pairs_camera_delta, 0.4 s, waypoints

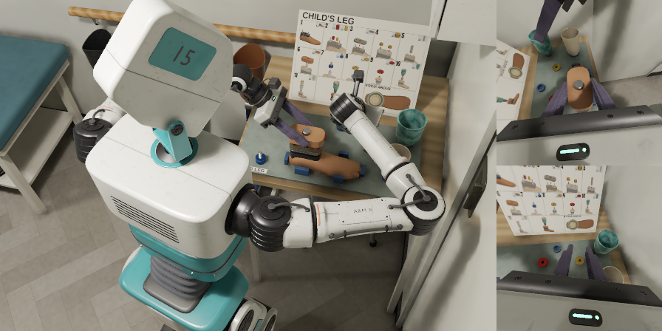R 337 -153 1441, 41 -7 91, 86 36 -36, 32. L 169 -92 1471, 74 56 37, -30 77 -56, 56. Base. Camera 1285, -7 -60 -80

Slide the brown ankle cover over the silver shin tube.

R: position x=+0 y=+0 z=+0 | L: position x=+1 y=+6 z=+8 grip=-6 | base forward=+0 left=+0 turn_left=+0.0
